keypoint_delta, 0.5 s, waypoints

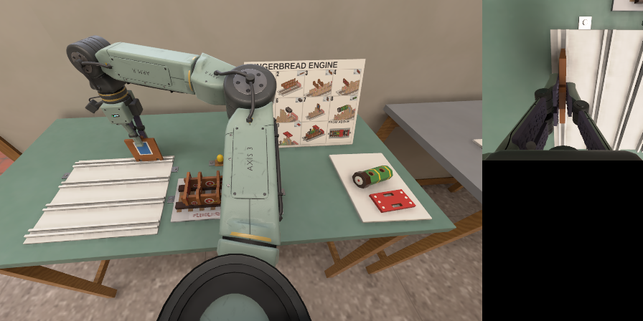R -324 398 447, 0 100 0, 8 0 -100, 8. Base. Head -5 48. Camera 501, 0 74 67, 100 0 0

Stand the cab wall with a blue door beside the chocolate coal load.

R500487500499500504500500495 B500500500
